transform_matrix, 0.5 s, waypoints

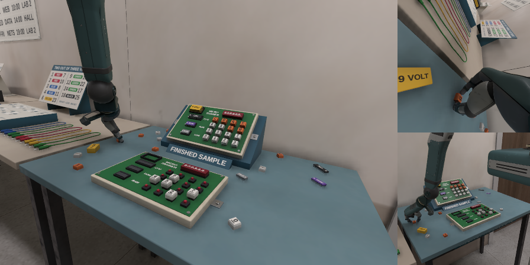R 517 388 16, 39 -13 -91, 36 93 1, 14, tips 15 27 124, 15 67 126, 6 44 72. Base. Camera 63 -249 272, 82 50 -29, 53 -85 5
matrix: -0.851 0.356 0.386 0.517 0.330 0.934 -0.135 0.388 -0.409 0.013 -0.913 0.016; gripper: 0.014; thumb: 0.015 0.027 0.124; index: 0.015 0.067 0.126; middle: 0.006 0.044 0.072
base: 0.000 0.000 0.000

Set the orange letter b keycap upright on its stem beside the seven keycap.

matrix: -0.311 0.947 -0.078 0.520 0.915 0.320 0.247 0.386 0.259 0.006 -0.966 0.017; gripper: 0.018; thumb: 0.015 0.024 0.124; index: 0.015 0.070 0.126; middle: 0.006 0.044 0.074
base: 0.000 0.000 0.001
